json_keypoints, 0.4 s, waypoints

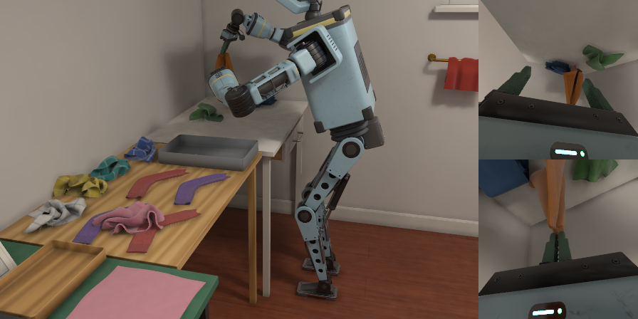R 633 -414 1109, 44 -8 -89, 22 97 2, 4. L 446 18 973, 2 -81 -59, 100 2 1, 101. Base. Camera -235 2115 1489, 28 -89 -36, -96 -29 -2
{"right": {"points": [579.4, -403.6, 1216.4, 629.9, -425.4, 1109.1, 635.3, -401.9, 1109.6]}, "left": {"points": [444.1, 115.1, 1043.3, 506.7, 19.0, 973.4, 385.9, 16.8, 972.7]}, "base": [0.0, 0.0, 0.000]}

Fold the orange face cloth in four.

{"right": {"points": [567.9, -403.4, 1255.1, 605.5, -412.3, 1141.1, 613.2, -394.1, 1143.9]}, "left": {"points": [444.2, 115.0, 1043.2, 506.8, 18.9, 973.2, 386.0, 16.7, 972.5]}}
